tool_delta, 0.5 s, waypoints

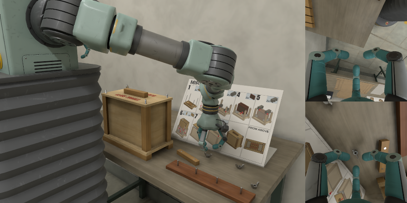R 216 422 847, 0 100 0, -99 0 12, 32, tips 0 -24 133, 21 12 133, -21 12 133. L -398 103 1257, 0 100 0, 9 0 -100, 37, tips 0 27 133, 23 -13 132, -23 -13 132. Base. Camera 1261, 0 26 97, 100 1 0

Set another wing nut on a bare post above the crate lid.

R500499540500500500501t500500500i500500500m499501500 L500500499500500500501t500501500i500500500m500500500 B500500500
